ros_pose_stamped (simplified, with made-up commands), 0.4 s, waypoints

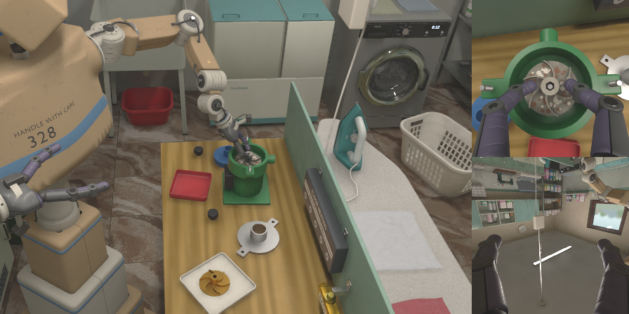R 364 -211 619, 23 97 -7, -97 24 4, 126, tips 0 -74 146, 0 74 147. L 389 508 173, 48 28 -83, 50 -87 0, 36, tips 0 27 146, 0 -26 147. Base. Camera 926 -703 1226, -34 70 -63, 88 47 5
right_pose: {position: {x: 0.3635, y: -0.2108, z: 0.6192}, orientation: {x: -0.441, y: 0.584, z: 0.433, w: 0.527}}
right_gripper: {position: 0.1261}
right_thumb: {thumb_x: 0.0000, thumb_y: -0.0744, thumb_z: 0.1461}
right_index: {index_x: 0.0000, index_y: 0.0736, index_z: 0.1467}
left_pose: {position: {x: 0.3894, y: 0.5083, z: 0.1729}, orientation: {x: -0.924, y: -0.248, z: -0.280, w: 0.075}}
left_gripper: {position: 0.0363}
left_thumb: {thumb_x: 0.0000, thumb_y: 0.0268, thumb_z: 0.1462}
left_index: {index_x: 0.0000, index_y: -0.0261, index_z: 0.1466}
base: {forward: 0.0000, left: 0.0000, turn_left: 0.000}

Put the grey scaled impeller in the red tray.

right_pose: {position: {x: 0.3631, y: -0.2107, z: 0.6194}, orientation: {x: -0.441, y: 0.584, z: 0.432, w: 0.527}}
left_pose: {position: {x: 0.3883, y: 0.5082, z: 0.1619}, orientation: {x: -0.924, y: -0.247, z: -0.280, w: 0.074}}
left_gripper: {position: 0.0367}
left_thumb: {thumb_x: 0.0000, thumb_y: 0.0277, thumb_z: 0.1462}
left_index: {index_x: 0.0000, index_y: -0.0266, index_z: 0.1468}
